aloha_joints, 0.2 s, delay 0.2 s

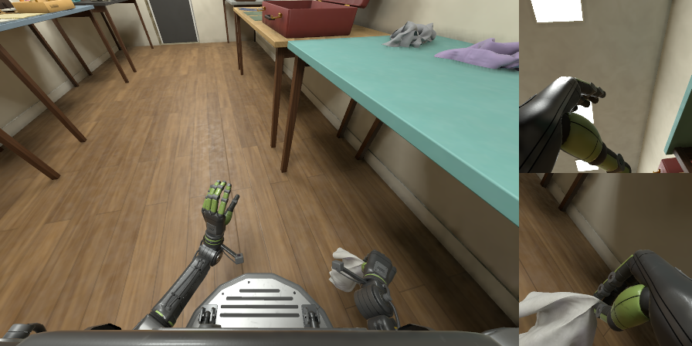R joints -39 13 4 118 -44 -49 73, 278 -388 296, 25 -27 -93, 68 -64 37, 0, tips 14 32 124, 22 47 125, 4 48 126, -13 47 122, -28 49 110. L joints -5 13 -26 87 10 70 -1, 414 86 530, 85 -39 34, 31 -14 -94, 96, tips 15 10 124, 21 -104 125, 4 -104 125, -13 -105 122, -27 -99 105. Torso joints 5. Base. Head 0 48. Camera 97 0 973, 67 0 -74, 0 -100 0
[-0.080, 0.223, -0.462, 1.512, 0.173, 1.218, -0.017, 1.00, 0.015, 0.010, 0.124, 0.021, -0.104, 0.125, 0.004, -0.104, 0.125, -0.013, -0.105, 0.122, -0.027, -0.099, 0.105, -0.672, 0.220, 0.067, 2.068, -0.767, -0.847, 1.271, 0.00, 0.014, 0.032, 0.124, 0.022, 0.047, 0.125, 0.004, 0.048, 0.126, -0.013, 0.047, 0.122, -0.028, 0.049, 0.110, 0.005, 0.000, 0.000, 0.000, 0.001, 0.837]

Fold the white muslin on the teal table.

[-0.081, 0.223, -0.462, 1.513, 0.173, 1.217, -0.017, 1.00, 0.015, 0.011, 0.123, 0.021, -0.104, 0.125, 0.004, -0.104, 0.125, -0.013, -0.104, 0.122, -0.028, -0.103, 0.103, -0.664, 0.241, 0.047, 2.115, -0.800, -0.854, 1.266, 0.00, 0.016, 0.049, 0.119, 0.020, 0.038, 0.120, 0.005, 0.042, 0.122, -0.013, 0.047, 0.122, -0.028, 0.049, 0.110, 0.005, 0.000, 0.000, 0.000, 0.002, 0.837]
